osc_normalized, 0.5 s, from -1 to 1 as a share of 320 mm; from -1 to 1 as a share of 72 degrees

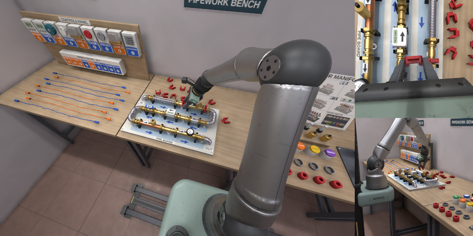R 519 269 138, 2 46 -89, 99 10 8, 39. Base. Camera 3 170 708, 57 16 -81, 27 -96 0

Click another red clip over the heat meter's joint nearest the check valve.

[-0.116, 0.031, -0.068, 0.220, 0.059, -0.064, 0.48, 0.000, 0.000, 0.000]
